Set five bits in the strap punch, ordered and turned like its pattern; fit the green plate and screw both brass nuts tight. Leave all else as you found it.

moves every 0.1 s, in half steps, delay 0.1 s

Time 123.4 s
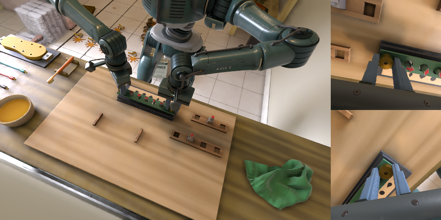C558 R474643360498600501462499593025e422576411 L524642341499600499411499545025e598571348

R502500500496620498500 L502500500498620498500
R502500500496622498500 L502500500498622498500e500502500
R502500500494618499500 L502500500498620498500
R502500500494620501500 L502500500498622498500
R502500500496620500500 L502500500498620498500e500496500
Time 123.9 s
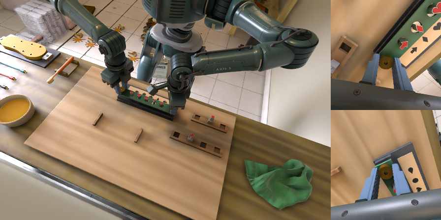C558 R474643360500600501566500575025e422575411 L524642341499600500502500600025e598572348

R502500500496620500500 L502500500498620498500
R502500500496618502500 L502500500498618498500
R500500500498620502500 L502500500498618500500
R500500500498618502500 L502500500498618500500e498498500
R500500500498620502500 L502500500498622500500
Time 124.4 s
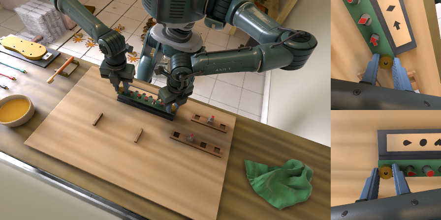C558 R474643360500600500596500473025e422574412 L524642341500600500590500543025e598573348

R500500500498620502500 L502500500498620500500
R500500500498620500500 L502500500498620500500e500504500
R500500500498620500500 L502500500498618500500
R500500500498620500500e506484499 L500500500498620500500e502500500
R500500500498620500500 L500500500498620500500
